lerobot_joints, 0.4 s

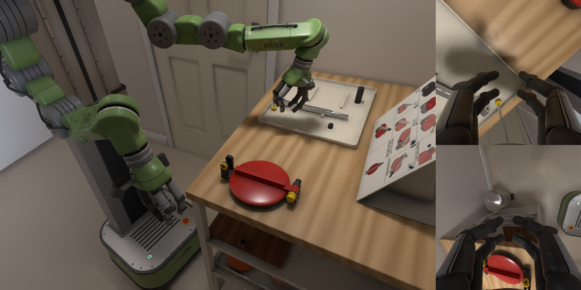R joints 0 -16 62 71 41 -119 -139, 559 -197 124, 34 0 -94, -94 0 -34, 14, tips 18 -15 147, 18 15 146, -18 14 147, -18 -15 147. L joints 25 26 52 17 57 -138 83, 540 387 98, -17 -17 -97, -56 -79 24, 32, tips 19 24 146, 18 -24 147, -18 -24 146, -18 24 146. Torso joints 801. Base. Camera 941 -424 671, -52 56 -64, 77 63 -7
{"right_j1.pos": 0.0, "right_j2.pos": -15.7, "right_j3.pos": 61.9, "right_j4.pos": 70.8, "right_j5.pos": 40.6, "right_j6.pos": -119.4, "right_j7.pos": -139.4, "right_grip.pos": 11, "right_thumb_x.pos": 18.2, "right_thumb_y.pos": -14.9, "right_thumb_z.pos": 146.6, "right_index_x.pos": 18.4, "right_index_y.pos": 15.1, "right_index_z.pos": 146.4, "right_middle_x.pos": -18.4, "right_middle_y.pos": 14.4, "right_middle_z.pos": 146.6, "right_ring_x.pos": -18.4, "right_ring_y.pos": -14.8, "right_ring_z.pos": 146.8, "left_j1.pos": 25.0, "left_j2.pos": 25.9, "left_j3.pos": 51.6, "left_j4.pos": 17.2, "left_j5.pos": 57.5, "left_j6.pos": -137.9, "left_j7.pos": 82.9, "left_grip.pos": 25, "left_thumb_x.pos": 18.8, "left_thumb_y.pos": 24.0, "left_thumb_z.pos": 146.4, "left_index_x.pos": 18.4, "left_index_y.pos": -24.0, "left_index_z.pos": 146.8, "left_middle_x.pos": -18.4, "left_middle_y.pos": -24.0, "left_middle_z.pos": 146.4, "left_ring_x.pos": -18.4, "left_ring_y.pos": 23.8, "left_ring_z.pos": 146.5, "t1.pos": 800.7, "forward.pos": 0.0, "left.pos": 0.0, "turn_left.pos": 0.0}

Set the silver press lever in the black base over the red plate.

{"right_j1.pos": 0.0, "right_j2.pos": -16.4, "right_j3.pos": 64.1, "right_j4.pos": 69.1, "right_j5.pos": 40.4, "right_j6.pos": -119.2, "right_j7.pos": -139.6, "right_grip.pos": 11, "right_thumb_x.pos": 18.2, "right_thumb_y.pos": -15.1, "right_thumb_z.pos": 146.7, "right_index_x.pos": 18.4, "right_index_y.pos": 15.4, "right_index_z.pos": 146.8, "right_middle_x.pos": -18.4, "right_middle_y.pos": 14.7, "right_middle_z.pos": 146.7, "right_ring_x.pos": -18.4, "right_ring_y.pos": -14.9, "right_ring_z.pos": 147.0, "left_j1.pos": 34.0, "left_j2.pos": 23.6, "left_j3.pos": 46.2, "left_j4.pos": 28.1, "left_j5.pos": 43.1, "left_j6.pos": -116.7, "left_j7.pos": 92.3, "left_grip.pos": 25, "left_thumb_x.pos": 18.8, "left_thumb_y.pos": 24.0, "left_thumb_z.pos": 146.4, "left_index_x.pos": 18.4, "left_index_y.pos": -24.1, "left_index_z.pos": 146.7, "left_middle_x.pos": -18.4, "left_middle_y.pos": -24.1, "left_middle_z.pos": 146.4, "left_ring_x.pos": -18.4, "left_ring_y.pos": 23.9, "left_ring_z.pos": 146.4, "t1.pos": 796.9, "forward.pos": 0.0, "left.pos": 0.0, "turn_left.pos": 0.0}
